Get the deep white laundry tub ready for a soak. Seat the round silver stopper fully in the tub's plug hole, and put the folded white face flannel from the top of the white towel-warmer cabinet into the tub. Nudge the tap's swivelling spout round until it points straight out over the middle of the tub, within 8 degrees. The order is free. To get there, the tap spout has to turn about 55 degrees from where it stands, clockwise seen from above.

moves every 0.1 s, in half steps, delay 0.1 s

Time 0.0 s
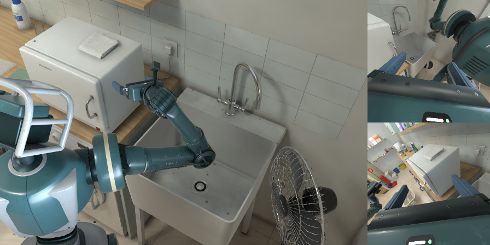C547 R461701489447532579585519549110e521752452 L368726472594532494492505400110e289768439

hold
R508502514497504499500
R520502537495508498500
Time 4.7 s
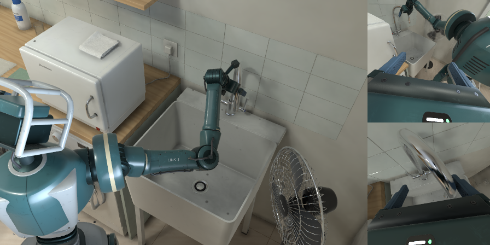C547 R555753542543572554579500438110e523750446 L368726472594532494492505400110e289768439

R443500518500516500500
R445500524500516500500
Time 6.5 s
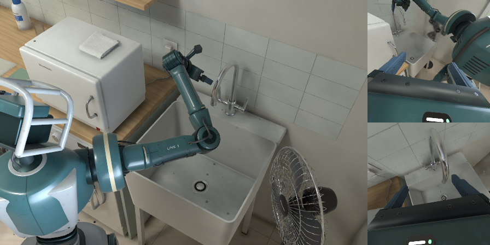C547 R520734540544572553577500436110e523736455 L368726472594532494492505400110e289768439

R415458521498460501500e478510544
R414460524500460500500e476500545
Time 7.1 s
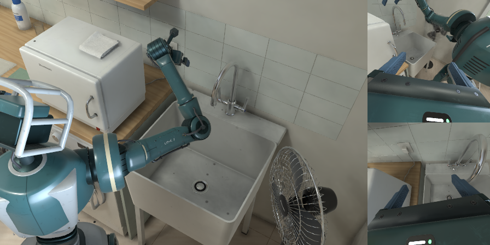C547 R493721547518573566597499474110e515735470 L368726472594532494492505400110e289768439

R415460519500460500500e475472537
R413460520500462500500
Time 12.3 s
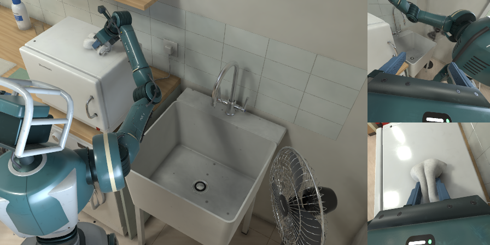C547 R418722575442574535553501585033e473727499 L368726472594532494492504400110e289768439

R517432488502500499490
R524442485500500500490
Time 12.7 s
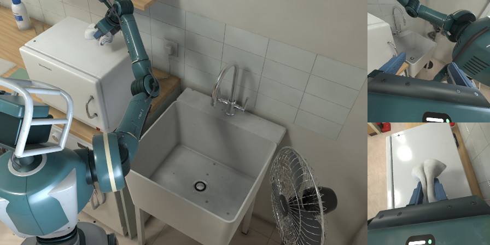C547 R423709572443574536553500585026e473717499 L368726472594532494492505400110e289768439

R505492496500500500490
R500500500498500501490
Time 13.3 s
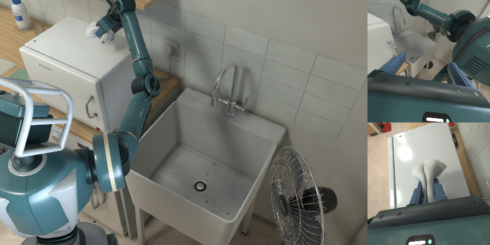C547 R424708570443574536553500585025e474718499 L368726472595532494492504400110e289768439

R562506443
R572506430498504501500
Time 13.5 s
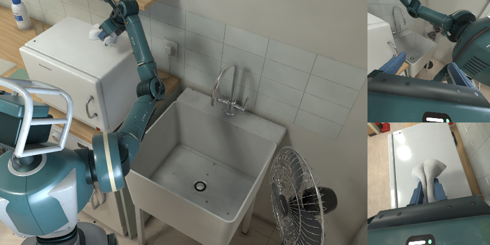C547 R430708564444574537554499584025e481722497 L368726472594532494492504400110e289768439

R578506423497506499500
R581506419497506499500
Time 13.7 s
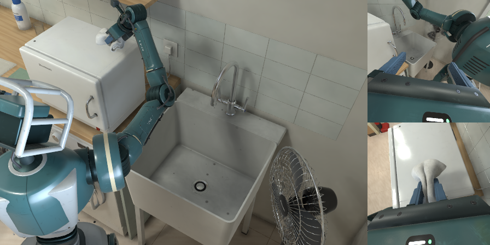C547 R438709556445574538556499583025e490726493 L368726472594532494492505400110e289768439

R583508419497506499500e591514439
R583508419496506500500
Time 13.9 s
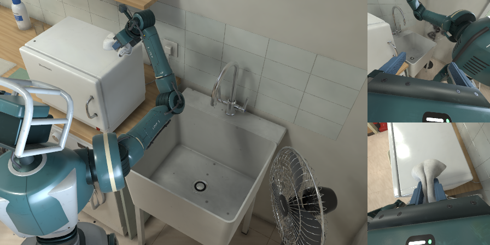C547 R447710548446574539558499582025e499728487 L368726472595532494492504400110e289768439

R583512421496508500500
R582518423496508500500
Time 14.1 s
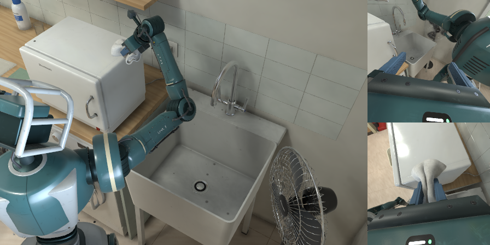C547 R455711539447575540560500580025e508730479 L368726472594532494492505400110e289768439

R583532429498508501500
R582546438498508501500
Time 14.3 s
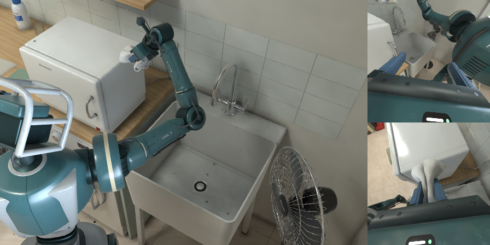C547 R464714532448575541562500579025e517731469 L368726472595532494492504400110e289768439

R573560453497508499500
R562568467497510499500
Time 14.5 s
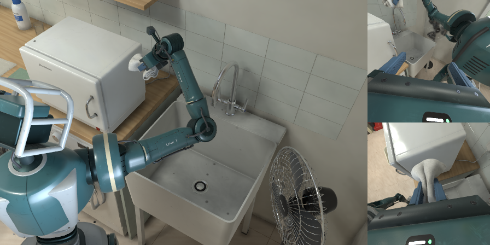C547 R472720527449576542564500577025e525728454 L368726472594532494492505400110e289768439

R550580480497510499500
R548592490497512499500
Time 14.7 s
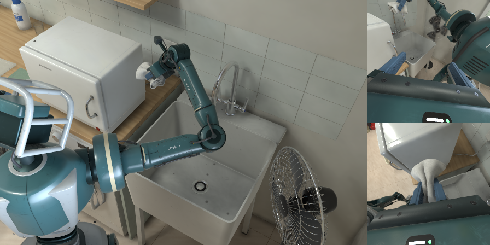C547 R477728524451576542566500575025e528718438 L368726472595532494492505400110e289768439

R545602503497512499500
R542608510497512499500
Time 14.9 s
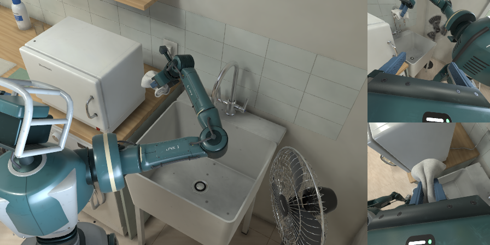C547 R482739525453577544568500573025e529713431 L368726472595532494492505400110e289768439

R536608513497512499500e501498487
R533606512499512498500e501504493
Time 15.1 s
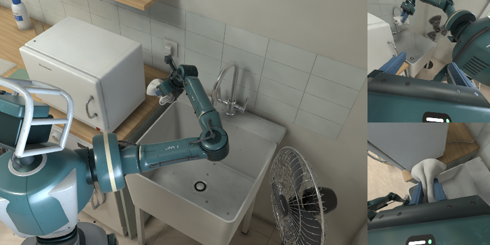C547 R486751526455577544571501570025e529712429 L368726472594532494492505400110e289768439

R533606512499510498500
R535608511497510499500
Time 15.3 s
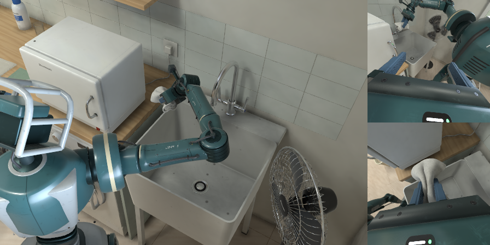C547 R488759527456577546573501569025e529713429 L368726472594532494492505400110e289768439

R533608512497512499500
R530608513499512498500
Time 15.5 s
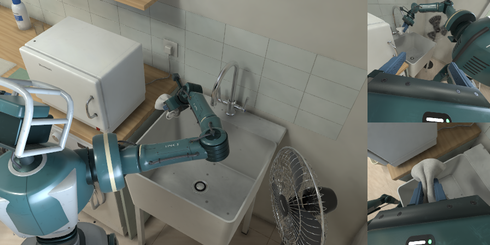C547 R493773529458578546575501566024e529715432 L368726472594532494492505400110e289768439

R527608517499512498500
R525610518499512498500
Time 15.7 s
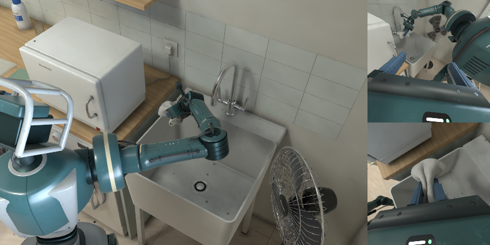C547 R495782530460578547577501564024e529716433 L368726472594532494492505400110e289768439

R521610519499512498500
R516608521499512498500
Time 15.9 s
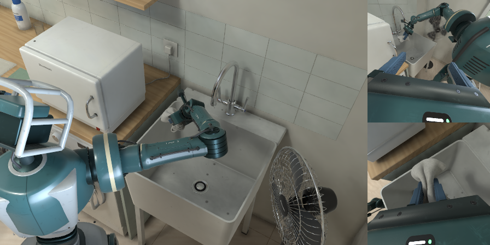C547 R498797533462579549579501561024e529721439 L368726472594532494492505400110e289768439

R510608524497512499500
R508610525497512499500
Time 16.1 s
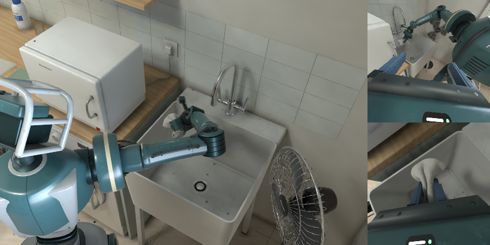C547 R499808536464579549581501559024e528727445 L368726472594532494492505400110e289768439

R505610526499512498500
R501608528499510498500
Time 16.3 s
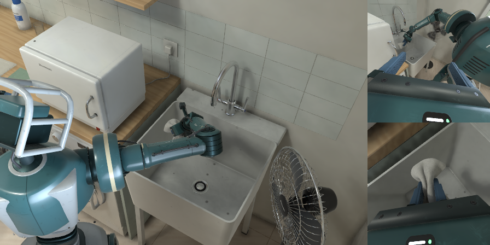C547 R499820539466580550583501556024e526734450 L368726472594532494492505400110e289768439

R499608529499510498500
R499608529499512498500
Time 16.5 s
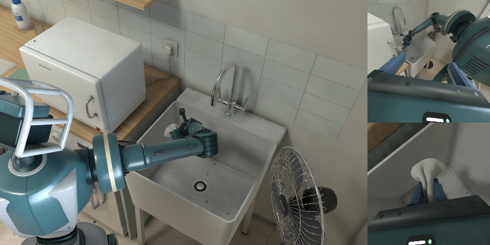C547 R499829541467580550584501554024e524738452 L368726472594532494492505400110e289768439

R501602528499512498500
R500594526499512498500
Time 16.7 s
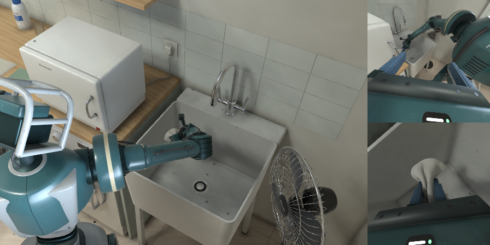C547 R499843545469580551586501551024e518752458 L368726472594532494492505400110e289768439

R501576522499510498500
R500556515499508498500
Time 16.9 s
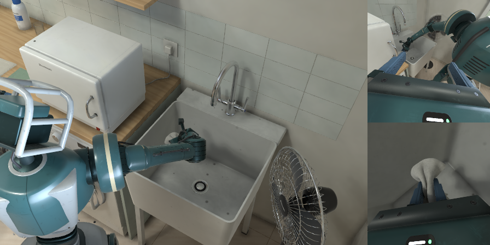C547 R499851547471581551587500549024e513759461 L368726472594532494492505400110e289768439

R500532511
hold
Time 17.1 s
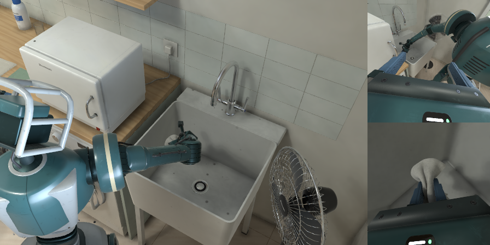C547 R499855548472581552588500548024e512761462 L368726472594532494492505400110e289768439

hold
R503498501500504500500
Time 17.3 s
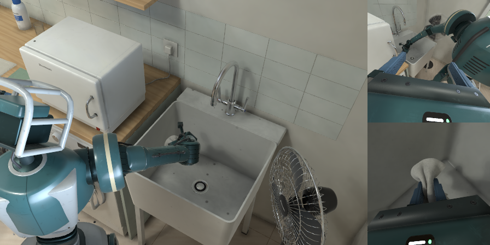C547 R499856548472581552588500548024e510763462 L368726472594532494492505400110e289768439

hold
hold
R500502500500504500500
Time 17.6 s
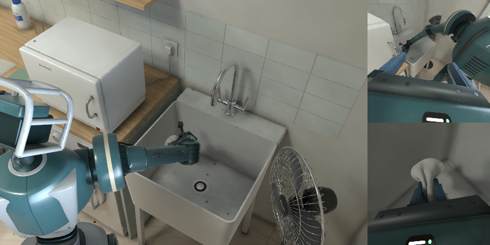C547 R499855548472581552588500547024e510763463 L368726472594532494492505400110e289768439

R500506500 L500506500
R500516500e500512504 L500516500e500516500
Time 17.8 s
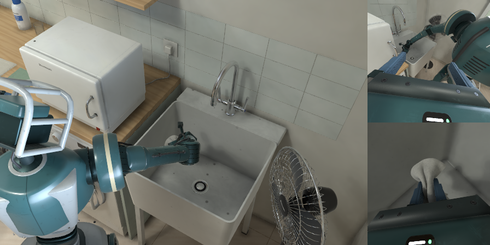C547 R499856548473581552588500547024e510763463 L368726472594532494492505400110e289769439

R503530501e502526504 L500530500e501530502
R503542501e501540502 L500542500e500542500
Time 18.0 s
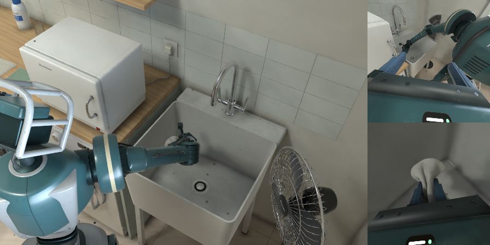C547 R499859548473581552588500547024e510766463 L368729472594532494492505400110e289772439

R503550501e494548502 L500550500e500546496
R500550500e494548502 L500550500e499546494
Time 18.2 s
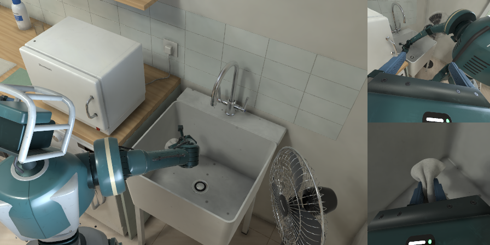C547 R499864548473581552588500547024e510771463 L368735472594532494492504400110e290777438

R500546500e496544502 L500544500e499542498
R501542502e500542500 L500540500e500540500
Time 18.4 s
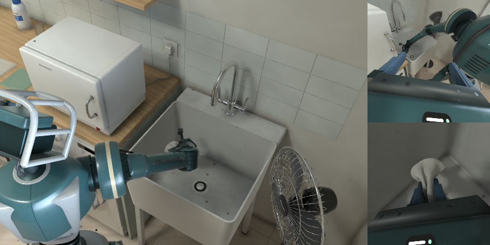C547 R499869548473581552588500547024e509776463 L368739472595532494492505400110e289781438

R500542500e500542500 L500542500e500542500
R500540500e502538499 L500540500e501540502
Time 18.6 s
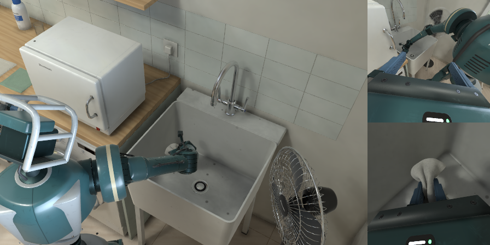C547 R499874548472581552588500547024e509780463 L368744472595532494492505400110e289786438

R502540499e501538502 L500538500e501540502
R503538501e501538502 L500536500e499538503
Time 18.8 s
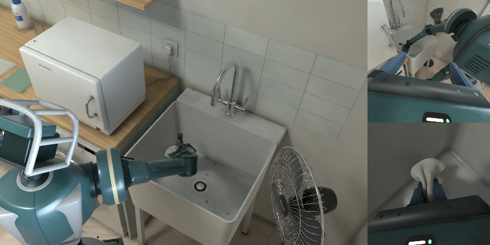C547 R499878548473581552588500547024e509784463 L368748472594532494492505400110e290790438

R501538502e500540500 L500538500e498538501
R501538502e500540500 L500540500e500540500
